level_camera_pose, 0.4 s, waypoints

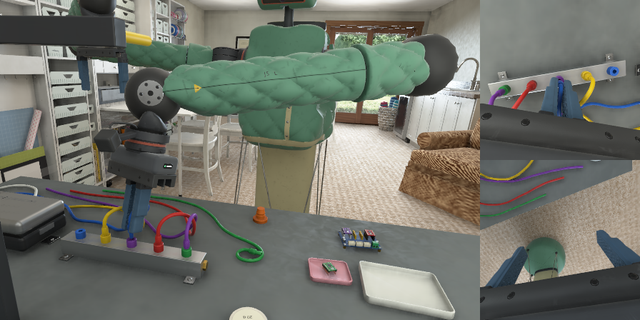R -348 58 810, 0 100 0, -94 0 33, 110. L -165 247 449, -15 97 -22, -82 0 57, 8. Camera 316, 1 28 96, 100 -4 0
R413514453500600500406500533110 L459562362485597478418500557008

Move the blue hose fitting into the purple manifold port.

L459563362485597478418500557000
